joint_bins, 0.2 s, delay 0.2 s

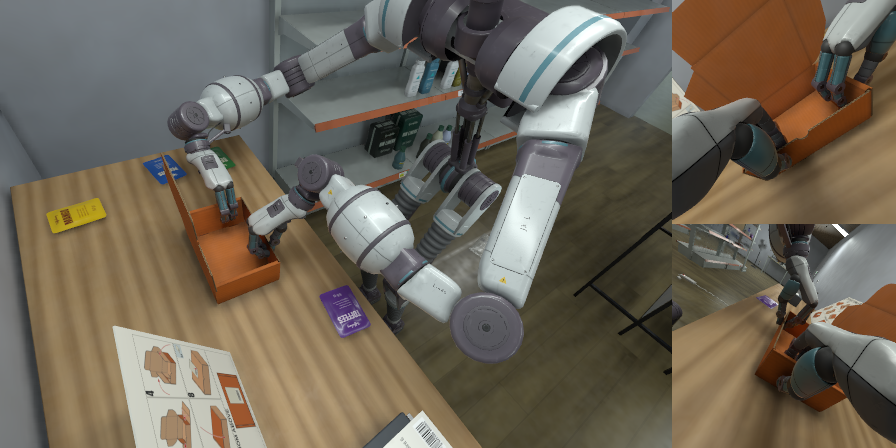R joints 42 45 -30 98 95 -73 -69, 599 -204 820, 1 22 -97, 1 97 22, 16, tips 22 53 152, 30 90 155, 5 90 154. L joints 66 32 -78 122 14 -90 77, 556 -23 835, 2 0 -100, -100 6 -2, 0, tips 21 -49 152, 28 -66 154, 6 -66 153. Torso joints 502. Base. Camera 804 499 1562, -46 -51 -73, -83 54 14

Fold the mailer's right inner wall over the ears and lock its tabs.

134 128 121 131 113 125 139 4 128 128 128 128 128 128 128 128 128 128 128 128 128 128 128 128 0 128 128 128 128 128 128 128 128 128 128 128 128 128
